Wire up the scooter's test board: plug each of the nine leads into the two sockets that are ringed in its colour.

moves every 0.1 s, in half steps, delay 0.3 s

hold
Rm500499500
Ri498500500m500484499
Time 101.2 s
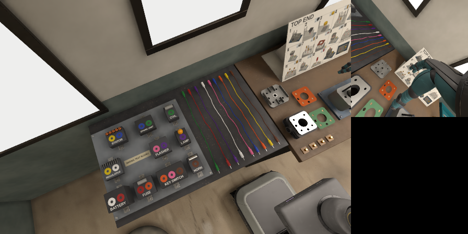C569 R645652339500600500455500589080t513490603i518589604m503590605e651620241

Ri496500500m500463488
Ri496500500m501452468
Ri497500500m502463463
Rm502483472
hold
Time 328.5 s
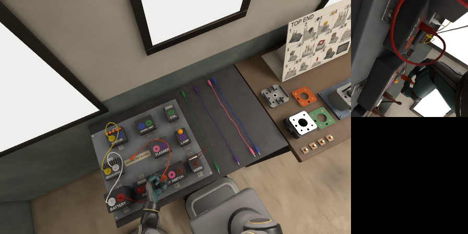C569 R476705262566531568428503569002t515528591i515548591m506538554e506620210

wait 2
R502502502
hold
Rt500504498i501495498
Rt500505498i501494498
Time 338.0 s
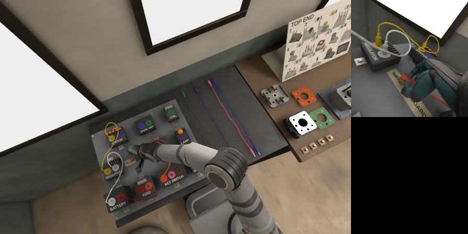C569 R436720284475593472424500566002t515527590i515548592m506536556e526627262

hold
hold
hold
hold
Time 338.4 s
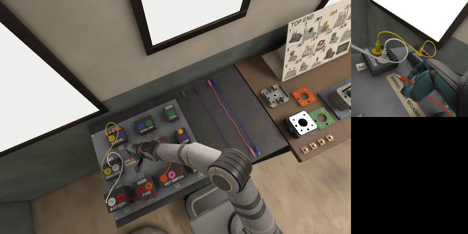C569 R437716284476593472424500566002t515527590i515547592m506537554e527625261

hold
hold
hold
hold
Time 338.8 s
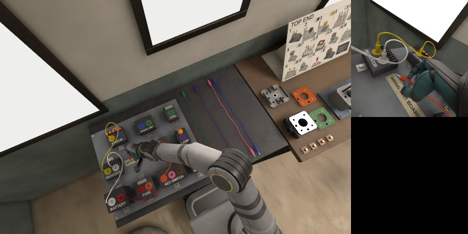C569 R437715284476593472424500566002t515527590i516547592m506537554e527624261

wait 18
R502488498506498499500
R503476495512492500500
R504454491526484499500
R507436486536474497500
R512420479548466497500
R519414472557460499500
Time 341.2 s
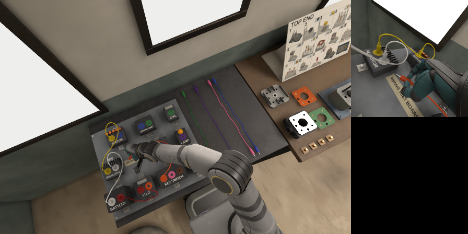C569 R437713284476594475423498564002t515527590i516547592m506537554e527623260

R526420464561454500500
R530434457564452502500
R535452452562450504500
R539468448560448506500
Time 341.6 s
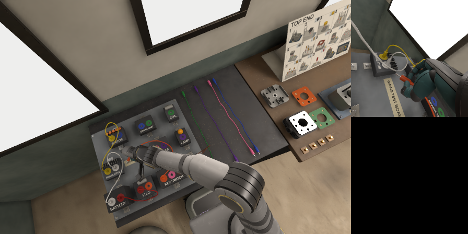C569 R439701281480598497413483546002t515527590i516547592m506537554e529614251

R542482443557446509500
R545492440555444511500
R547500440554444514500
R550502441552444516500t501504499i501495497
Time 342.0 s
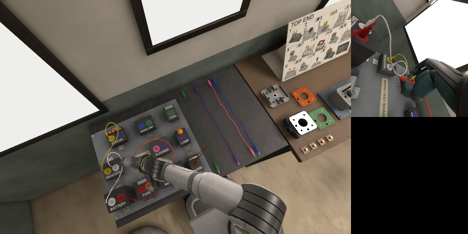C569 R444693274474593525405471512002t515527590i516547592m506537554e534605240

R550504441549442521500t501505499i501494497m500500499
R548504446545442524500t501506498
R544506453542442528500t501508497i501493496
R537506460539444531500t500509496
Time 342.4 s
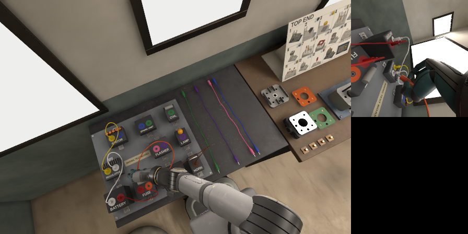C569 R451693265457581541410466472002t516527590i516547591m506537554e538602234

R531510469533450530500t500510496i501492496
R522512479524458528500
R516514489516470519500t500508496i501493496m500501499
R507514495509482513500t500505497i501495497
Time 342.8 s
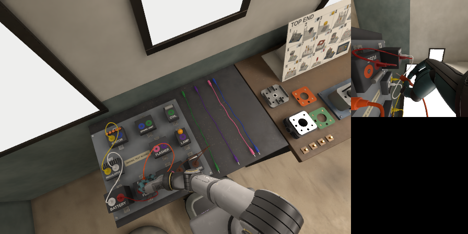C569 R457693258433562540430465438002t516527591i516547591m506537553e539602237

R504510499t500504498i501496498
R502506500503496504500m500500501
hold
R500500502m500499501
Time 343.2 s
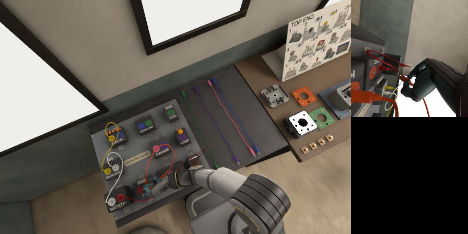C569 R459695255420550534445464424003t516527591i515547592m506538553e537606244

hold
hold
hold
hold
hold
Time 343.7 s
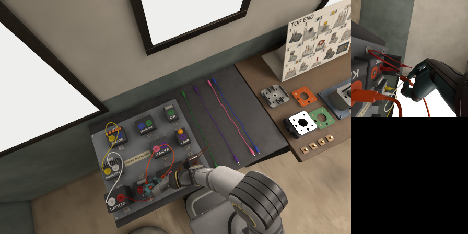C569 R459695255420549533447464423002t516527591i516547592m506537554e536607245

R500504498508500498500
R499512496518500498500
R496522491534500497500
R493532487546498497500
R493538485552498496500
R493540487552498496500
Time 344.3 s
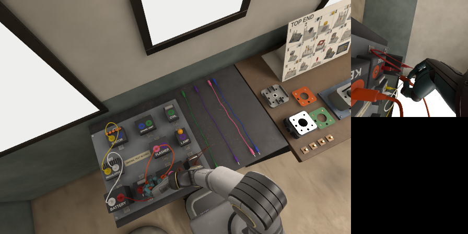C569 R458697255420548536446469421002t516527591i516547592m506537554e536607245

R496538491540500496500
R498536492526500497500e467518507
R499530496514500497500
R500526500
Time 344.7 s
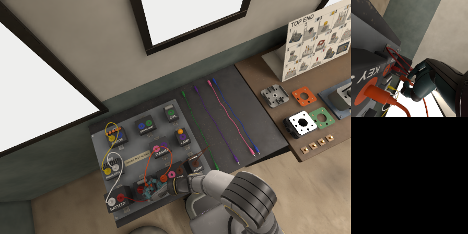C569 R457702253420538547447493416002t516527591i516547592m506537554e532609245

R500518500
R500510502
R500506502t500506497i501495497
Rt500505498i501495498
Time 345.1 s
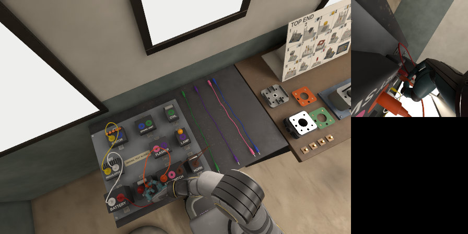C569 R457707252421534550447501415002t516527591i516547592m506537554e527612247

hold
Rt500506497
hold
hold
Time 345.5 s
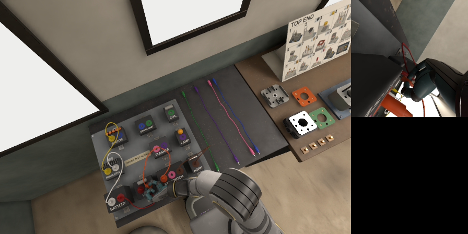C569 R457708252421534550447501415002t515527591i516547592m506537554e526613248

hold
hold
hold
hold
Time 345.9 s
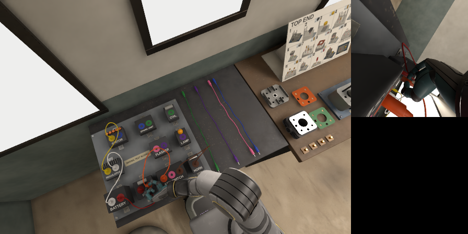C569 R457708252421535550447501415002t515527591i516547592m506537554e526613248

hold
R500500502
R500502502
hold
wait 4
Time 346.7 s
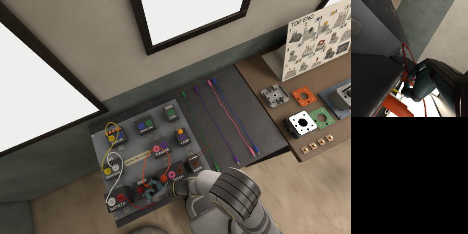C569 R457708252421535550447501415002t515527591i516547592m506537554e526613248

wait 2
R503500505t501509496i501492495m500500501
R505502507t501513494i502488493
R505506507t501514493i502487492m499500500
R503510505m500500499
R503514505t502516491i504485490
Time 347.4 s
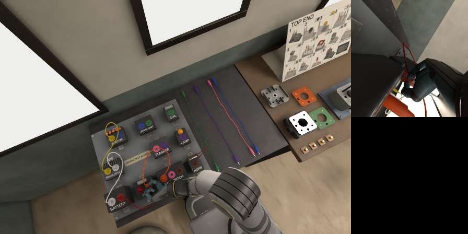C569 R457709252421535550447501415002t515527591i516547592m506537554e526613248

R503518504500500500500t502519489i504483488
R503520504t503521487i505481486
R503520504t503523485i505479483
R503520504t504524483i506476480
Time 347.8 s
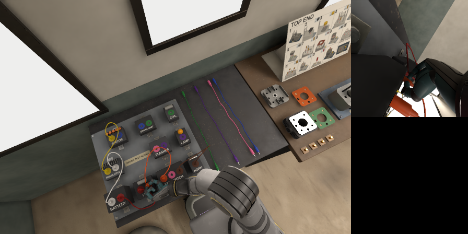C569 R457710253421534550447501415002t515528591i515547593m506537553e526614249

R503522504t505526480i507475477m500501499
Ri507474477
hold
Ri507474476
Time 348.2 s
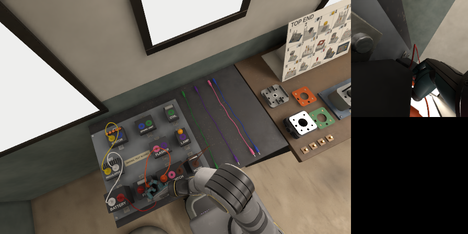C569 R457712253420534550447500415000t513530591i515548593m506537553e524616251

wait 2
R500504500t506523483i506475479m500499501
R497496496t504513492i503486489m500499504
R497496495t502499499i500501496m500500506
Rt502494501i499507498m499499508
R501494496t501493501i499508499
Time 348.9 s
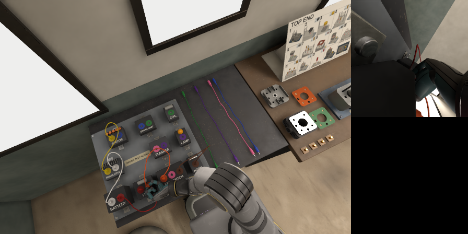C569 R457712253420534550447500415000t512530591i515548594m506538553e524617251

R505490495t501494500i499508500
R515480491497496496500i499505500m500500502
R522470487494490491500t500500499i499503500
R527454484488482480500i500500501
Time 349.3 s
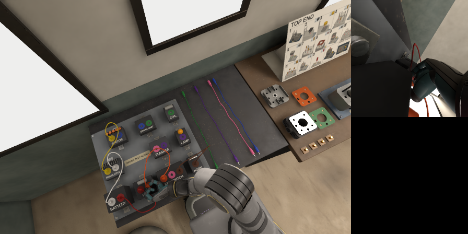C569 R457712252421534550447501415007t514525591i515553591m505537561e524616250

R530442488484474471500i500498501
R530430496481474467500t500501500i500497500
R529426511481480467500
R531426535479494476500
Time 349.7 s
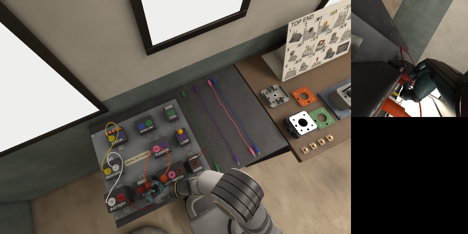C569 R459708250420539545451500413011t515523591i514558591m505536562e528611246

R538430556479508486500
R554436575476518493500
R571442590473522495500
R591452598470520492500
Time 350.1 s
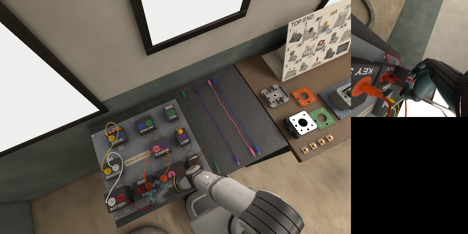C569 R464697250424556531461498408009t515524591i514555592m505536562e540601235

R608462601469514488500
R619474599470510482500
R629484595471508479500
R634490590473508477500
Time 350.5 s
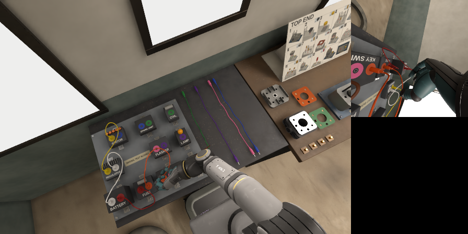C569 R474687263429564530452487413009t515524591i514555592m505536562e546599231

R639494583473508475500
R642496578472508473500
R643498574472508473500
R646500567472508471500
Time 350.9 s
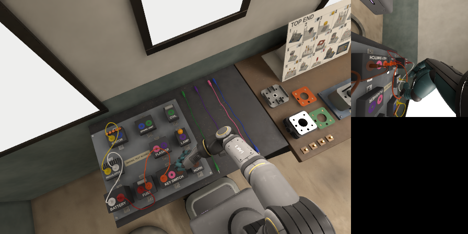C569 R494684278438575523445479419009t515524591i514555592m505536562e549600235

R647502563471510469500
R648508556471510467500
R647514552471510465500
R645524545470512463500
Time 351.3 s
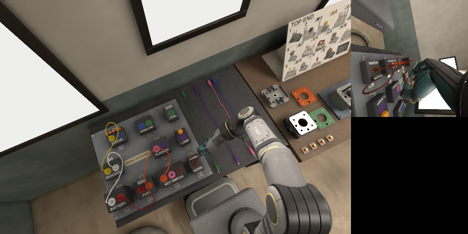C569 R517684290451586513439476425009t515524591i514555592m505536562e552603243

R642536539469514459500
R636554530469516457500
R629570523469516455500
R616590512468518453500
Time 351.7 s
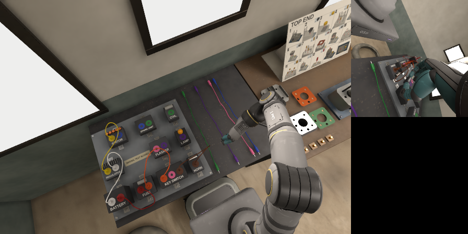C569 R542686298468595500430477433009t515524591i514555592m505536562e555608253

R602604502468518451500
R584610493470518453500
R565604489473516458500
R545582489479514467500
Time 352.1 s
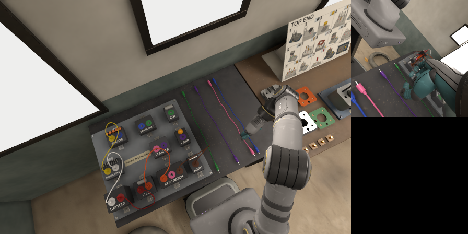C569 R564696302491598485419484443009t515524591i514555592m505536562e558618264

R529558490487510476500
R515534495
hold
hold
